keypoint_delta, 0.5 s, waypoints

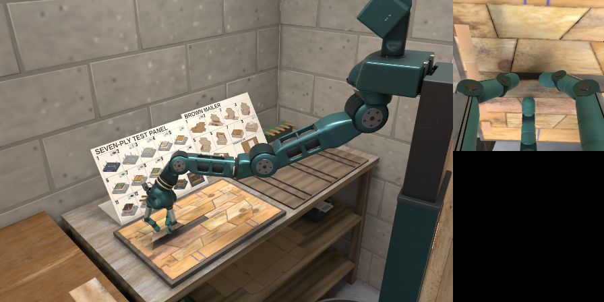R -235 803 1079, -1 100 -1, 97 1 26, 32, tips 0 -23 152, 21 12 152, -22 13 153. Base. Camera 867, -1 44 90, 100 3 0

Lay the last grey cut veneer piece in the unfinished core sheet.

R500505498506500502498499498t500500500i500499500m502499499 B500500499
